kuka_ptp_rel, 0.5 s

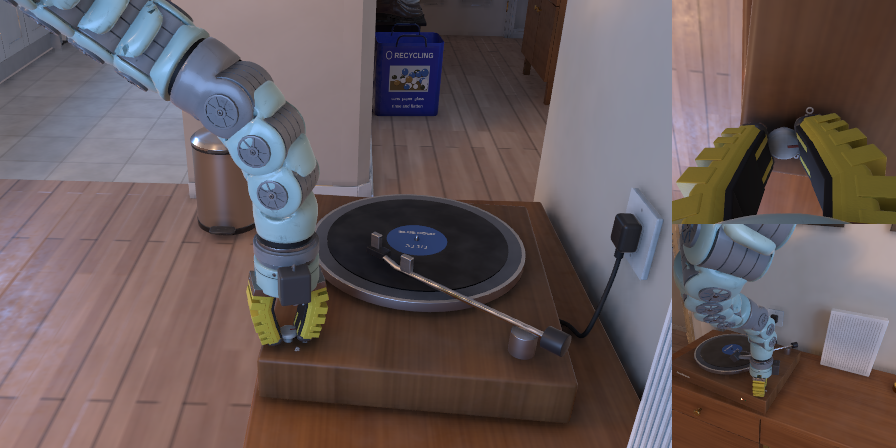R joints -17 -6 -25 18 -55 -21 60, 319 200 858, -1 0 -100, 50 87 0, 16. Torso joints 848. Camera 816 -203 1345, -63 61 -48, 69 73 1

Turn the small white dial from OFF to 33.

PTP_REL {A1 2.54, A2 -0.33, A3 -0.73, A4 -0.36, A5 -2.75, A6 0.45, A7 10.90}
GRIP(11.6)
